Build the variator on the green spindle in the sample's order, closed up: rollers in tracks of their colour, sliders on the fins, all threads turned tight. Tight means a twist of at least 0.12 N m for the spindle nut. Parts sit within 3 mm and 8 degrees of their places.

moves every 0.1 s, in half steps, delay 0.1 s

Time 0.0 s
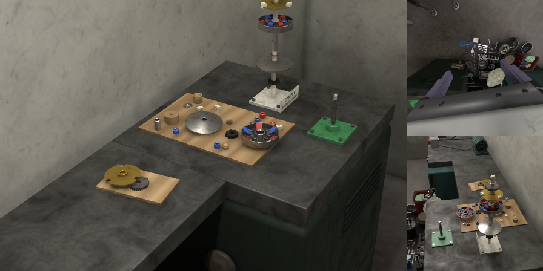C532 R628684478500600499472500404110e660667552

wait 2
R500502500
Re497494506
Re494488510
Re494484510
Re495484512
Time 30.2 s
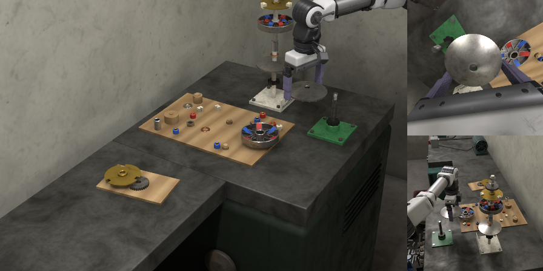C532 R560715652499600501420500440110e642658689

hold
hold
hold
R520500502497500499500
R544500504
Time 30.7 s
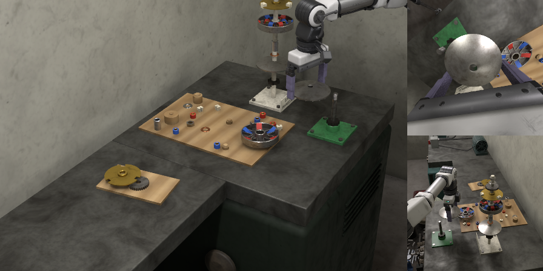C532 R561715652500600501420500440110e643658690

R564500506
R570502508498500501500
R560504507497500499500
R541504503497500499500
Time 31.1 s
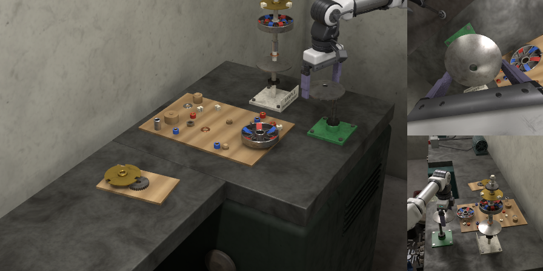C532 R573716653499600499420499440110e656659691

R522504501
hold
hold
hold
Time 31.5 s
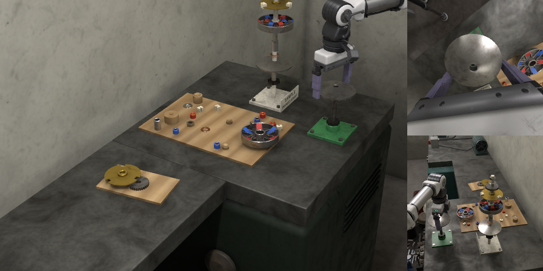C532 R579716654499600498420498440110e662661691

hold
R500502500
R500504500
R500506500
R500504500
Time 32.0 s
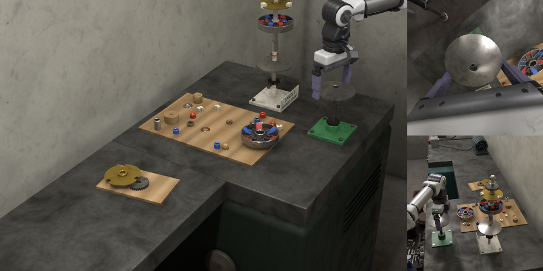C532 R579717654499600498420498440110e662661691

R500504500
R500504500
R500506500
R500508500
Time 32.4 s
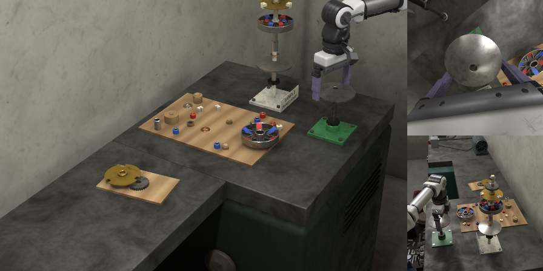C532 R579718654499600498420498440110e662661691

R500500500
R497498499
hold
hold
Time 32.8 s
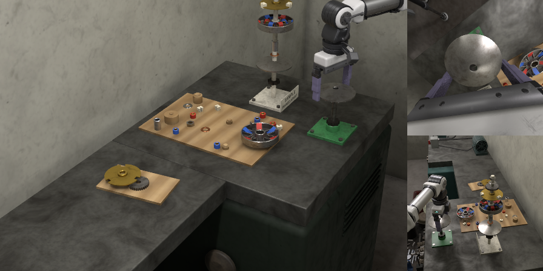C532 R579718654500600498420499440110e662661691

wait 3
R499500498
hold
hold
R500504500
R500508500
R499512498
R499514498
R499512498
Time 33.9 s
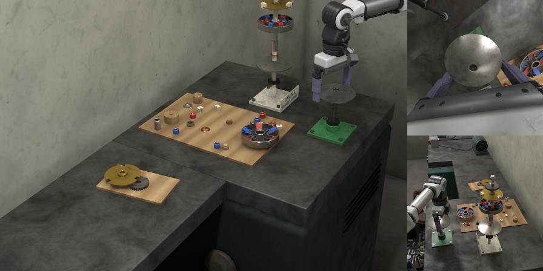C532 R579720654500600498420499440110e662662692

R499510498
R497510499
R497508499
hold
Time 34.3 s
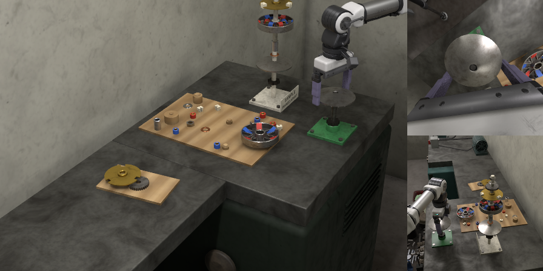C532 R579722654500600498420499440110e662663692

hold
R499500498499502503500
hold
hold
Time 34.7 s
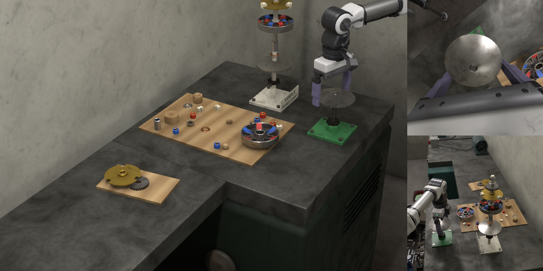C532 R579723654500600498420499440110e662663692

R499512498495500496506
R498524497488500491500
R500532496484500489500
R500536496484500489500
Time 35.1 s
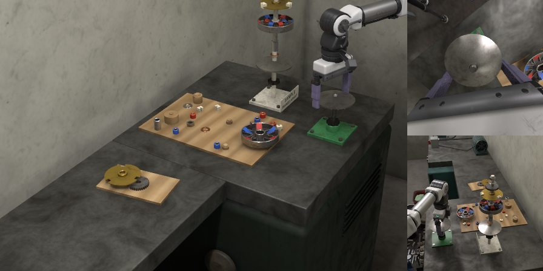C532 R579724654501600496420498440110e661665693

R500538496483500487500
R500536496484500489500
R500536496489500493500
R498534497494500497500
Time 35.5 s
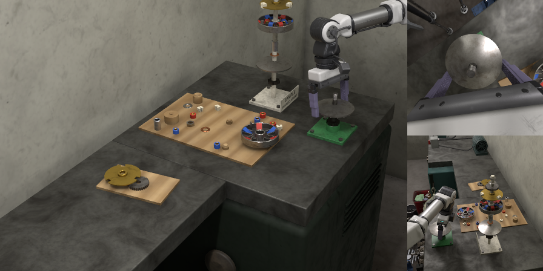C532 R580732654511598483420499440110e658672694

R498532497
R498528497498500501510
R498516497
hold
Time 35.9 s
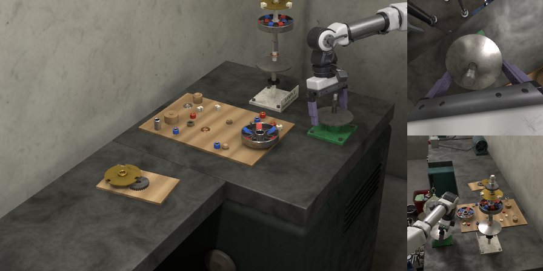C532 R580738653513597480420498440110e657676695

hold
hold
hold
hold
hold
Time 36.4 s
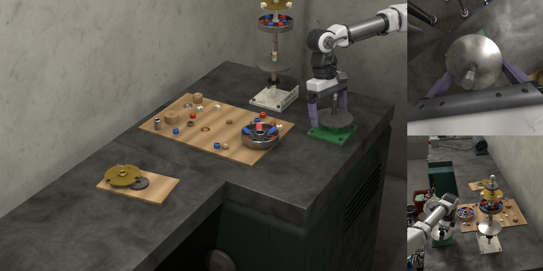C532 R580740653513597480420498440110e657676695

R497500499
R493498504
R489496509
R492496507
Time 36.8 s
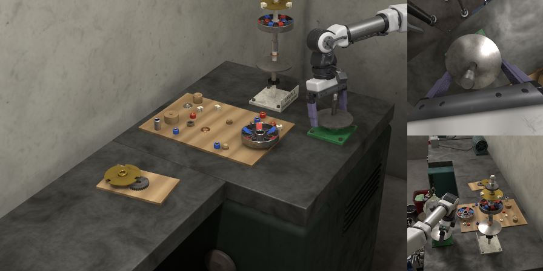C532 R579740654513597480420498440110e657676695

hold
hold
hold
hold
R500496500
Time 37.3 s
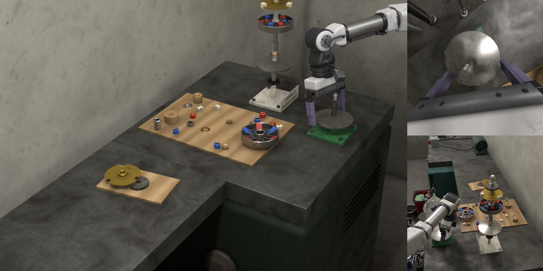C532 R578739655513597480420498440110e657676695

R496478500
R488458500500502500460
R457458498503502501460
R426472500505502501460
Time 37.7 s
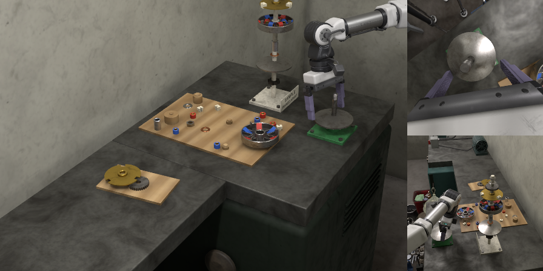C532 R576733655512597480420498440109e656674694

R405490500505500504460
R398502500506502506460
R396508501508502505468
R396510501508502505500
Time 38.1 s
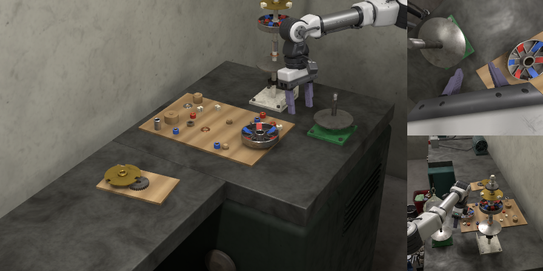C532 R559731655510598483419498441059e639672693

R396510501508502505500
R396510501508502505500
R396512501508500505500
R396514501509500507500
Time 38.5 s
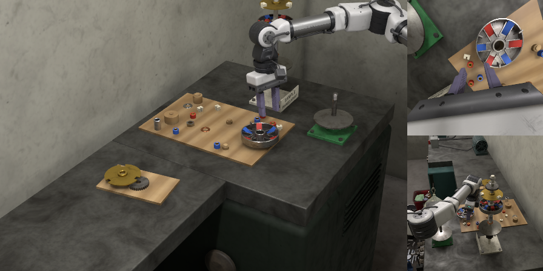C532 R533734655507599489419500442041e619673686

R397514503509502507500
R399514502506502506500
R397514503506502506500
R399516502509502507500
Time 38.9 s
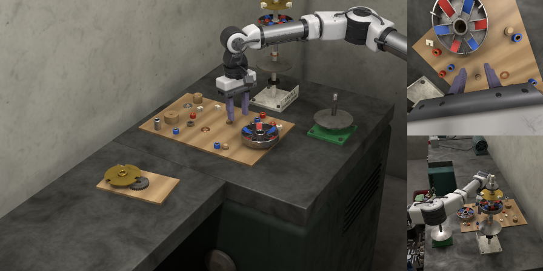C532 R511737655504600494418500443041e600676676

R408516501508502505500
R419512501508500505500
R441510502505500504500
R464506502
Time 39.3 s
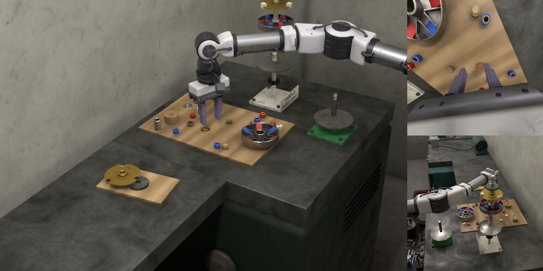C532 R492739655501600499418500443041e583679659

R483504503
R494502501503500501500
hold
hold
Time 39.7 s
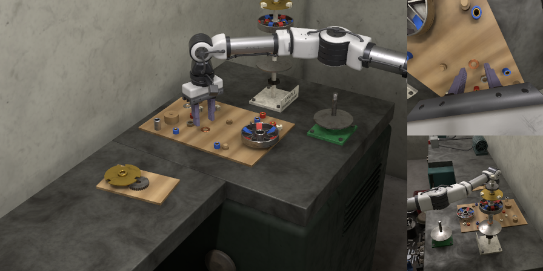C532 R489740656500600500417500444041e579681653

R501500502
R503504501
R503508501
R503512501
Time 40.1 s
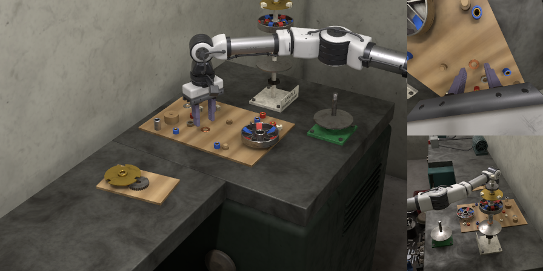C532 R489740656500600500417500444041e579681653

R501512502
R501512502
R503510501
R503510501
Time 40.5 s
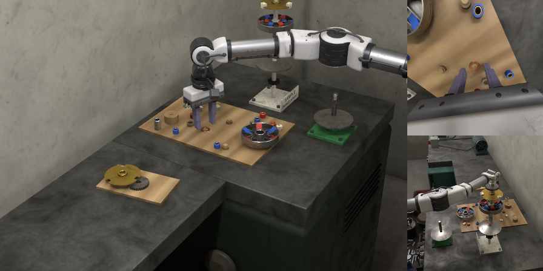C532 R489743656500600500417500444041e580682654

R501512502
R501512502
R500512500
R500512500
